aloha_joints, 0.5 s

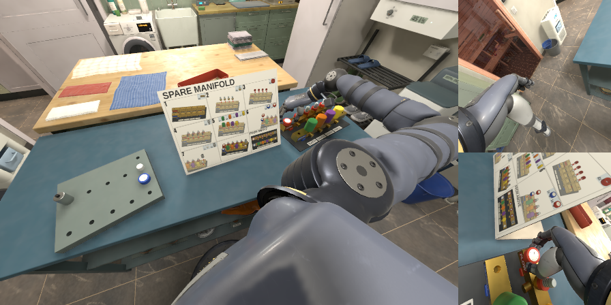R joints 104 117 -107 89 117 -67 -66, 291 -618 64, 1 0 -100, 86 50 1, 30, tips 14 23 124, 24 68 125, 7 68 125, -11 43 56, -22 41 51. L joints 58 134 -56 123 96 -53 30, 296 560 238, 0 0 -100, -88 -48 0, 96, tips 15 12 123, 21 -106 124, 4 -106 125, -13 -107 122, -28 -104 102. Torso joints 682. Base. Head -45 52. Camera 101 -51 526, 43 -43 -79, -71 -70 0
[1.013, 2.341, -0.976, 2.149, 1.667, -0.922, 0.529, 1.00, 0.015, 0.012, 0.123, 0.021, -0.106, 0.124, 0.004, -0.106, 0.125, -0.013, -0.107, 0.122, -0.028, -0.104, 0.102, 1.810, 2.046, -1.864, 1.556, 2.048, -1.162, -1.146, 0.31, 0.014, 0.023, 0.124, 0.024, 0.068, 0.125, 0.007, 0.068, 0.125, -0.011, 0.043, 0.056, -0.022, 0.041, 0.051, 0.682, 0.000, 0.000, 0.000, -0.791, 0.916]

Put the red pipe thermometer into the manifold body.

[1.014, 2.341, -0.977, 2.147, 1.670, -0.922, 0.525, 1.00, 0.015, 0.012, 0.123, 0.021, -0.106, 0.124, 0.004, -0.106, 0.125, -0.012, -0.107, 0.122, -0.028, -0.104, 0.102, 1.801, 2.047, -1.845, 1.565, 2.040, -1.175, -1.130, 0.37, 0.015, 0.020, 0.124, 0.024, 0.071, 0.125, 0.007, 0.071, 0.125, -0.010, 0.043, 0.056, -0.021, 0.041, 0.051, 0.681, 0.000, 0.000, 0.000, -0.791, 0.916]
